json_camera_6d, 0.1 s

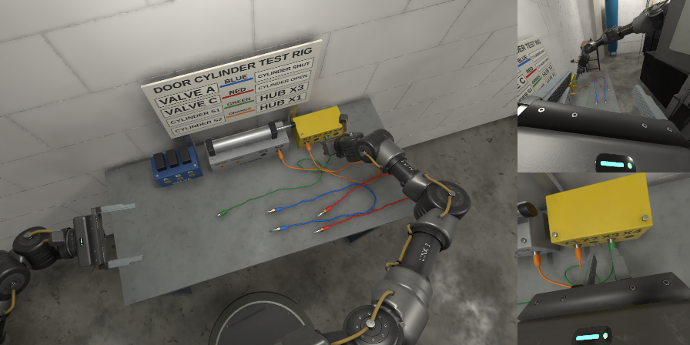R 253 -113 1209, -17 -17 97, 94 -33 11, 28. L -288 139 774, 98 -14 15, 15 99 -5, 110. Base. Camera 2052, -1 -35 -94
{"right": {"position": [0.253, -0.113, 1.209], "rotation": [-0.301, -0.927, -0.222, 0.937, -0.331, 0.109], "gripper": 0.028}, "left": {"position": [-0.288, 0.139, 0.774], "rotation": [0.139, -0.067, -0.988, 0.150, 0.988, -0.046], "gripper": 0.110}, "base": [0.000, 0.000, 0.000]}

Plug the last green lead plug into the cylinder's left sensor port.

{"right": {"position": [0.218, -0.091, 1.183], "rotation": [-0.422, -0.877, -0.231, 0.871, -0.463, 0.163], "gripper": 0.028}, "left": {"position": [-0.289, 0.139, 0.774], "rotation": [0.139, -0.066, -0.988, 0.151, 0.988, -0.045], "gripper": 0.110}, "base": [0.000, 0.000, 0.000]}
